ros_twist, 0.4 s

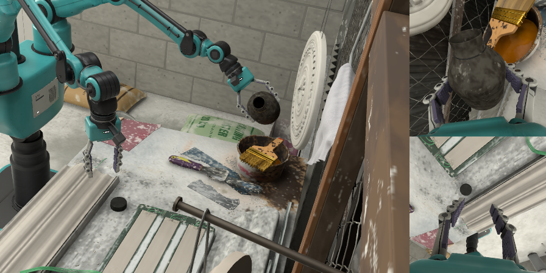R 595 -473 162, 0 0 -100, -71 -70 0, 64. L 951 33 182, 79 -16 -59, -60 -41 -68, 98. Camera 1082 -1419 994, -18 81 -55, 95 30 12

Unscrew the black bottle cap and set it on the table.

right_twist: {linear: {x: 0.000, y: 0.000, z: 0.000}, angular: {x: 0.00, y: 0.00, z: 0.00}}
right_gripper: {position: 0.064}
left_twist: {linear: {x: 0.068, y: 0.053, z: -0.073}, angular: {x: 0.65, y: -0.13, z: 0.01}}
left_gripper: {position: 0.088}
